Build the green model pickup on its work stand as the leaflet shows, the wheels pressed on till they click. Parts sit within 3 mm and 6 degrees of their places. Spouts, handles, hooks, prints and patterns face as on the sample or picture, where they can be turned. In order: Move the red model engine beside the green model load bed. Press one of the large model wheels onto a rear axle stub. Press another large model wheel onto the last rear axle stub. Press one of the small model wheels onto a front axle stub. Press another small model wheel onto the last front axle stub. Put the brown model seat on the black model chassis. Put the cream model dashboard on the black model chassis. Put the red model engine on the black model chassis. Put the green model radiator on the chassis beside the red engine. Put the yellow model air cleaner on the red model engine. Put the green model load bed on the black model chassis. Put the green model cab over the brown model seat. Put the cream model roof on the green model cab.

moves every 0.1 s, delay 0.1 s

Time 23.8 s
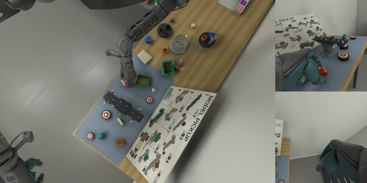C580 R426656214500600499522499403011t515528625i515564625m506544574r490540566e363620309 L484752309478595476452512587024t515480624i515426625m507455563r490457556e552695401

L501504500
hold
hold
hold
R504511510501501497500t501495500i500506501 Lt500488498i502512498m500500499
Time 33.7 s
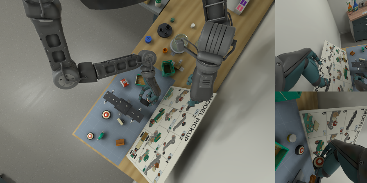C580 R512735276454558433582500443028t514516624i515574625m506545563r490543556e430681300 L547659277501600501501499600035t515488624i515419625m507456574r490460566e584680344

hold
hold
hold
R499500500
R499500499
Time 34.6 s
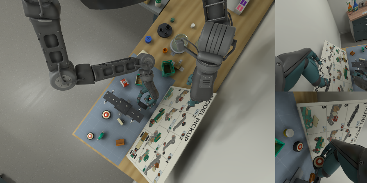C580 R511735274453558434581500442028t515516624i515574625m506545563r490543556e429680299 L547659277501600501501499600035t515488624i515419625m507456574r490460566e584679344

R498500497
R498500496
R497500496
R497500496
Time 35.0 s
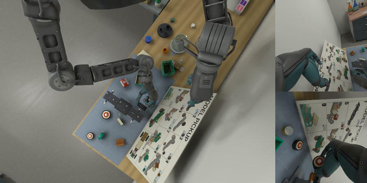C580 R510735272453558434581500442028t516516624i515574625m506545563r490543556e428679298 L547659277501600501501499600035t515488624i515419625m507456574r490460566e584679344

R497500496
R498500497
Rt500520496
hold
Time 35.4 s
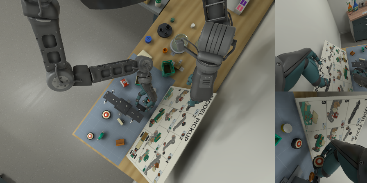C580 R509735271453559434581500442028t516516624i515574625m506545563r490543556e427679298 L547659277501600501501499600035t515488624i515419625m507456574r490460566e584679344

hold
R498500496t501531492i503470491m500500501
R496500494t503543485i505459484
R495499492t503544484i506459483
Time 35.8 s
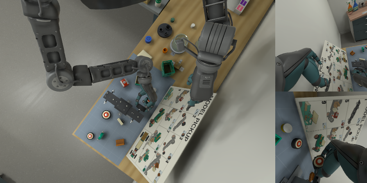C580 R509735271453559434581500442028t516516624i514574625m506545563r490543556e427679297 L547659277501600501501499600035t515488624i515419625m507456574r490460566e584679344

R494499490t503545483i507458482m500500499
R494500489
R493500488t502544484
R493499488t502542485i506459483
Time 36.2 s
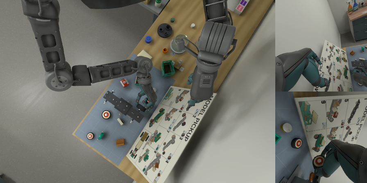C580 R509735271454560434582500442027t517517624i516574625m506545563r490543556e426678297 L547659278501600501501499600035t515488624i515419625m507456574r490460566e585679344

Rt502541486i505460484
Rt502539488i505462486
Rt501537488i505464487
Rt500536489i503465488
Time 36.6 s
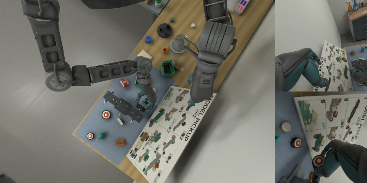C580 R508735270453560435581500442028t519517624i517573625m506545563r490543556e426678297 L547659277501600501501499600035t515488624i515419625m507456574r490460566e584679344

R496501493
R497501497500500500500t500539488i501463486
R499502500t499544484i497460482
R500502502t500545484i498458481
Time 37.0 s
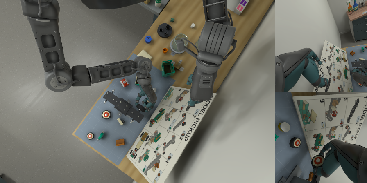C580 R509735271454560435581499442028t518516624i519573626m506545563r490543556e426678297 L547659277501600501501499600035t515488624i515419625m507456574r490460566e584679344

R501501502500500501500t504543485i505459482
R501500503t504540486i504461484
Rt504538488i504463486
R501500502t505536489i505465487
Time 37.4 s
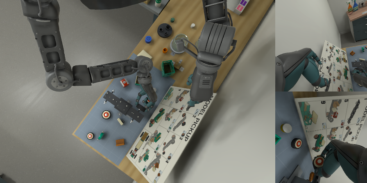C580 R509735271453560435581500442028t515516624i516573625m506545563r490543556e427679298 L547659277501600501501499600035t515488624i515419625m507456574r490460566e584679344

Rt504534491i503467489
Rt505533491i505469490
Rt504524495i504477494 L500500498
Rt501508499i501492499 L499500490500504500500e508494496
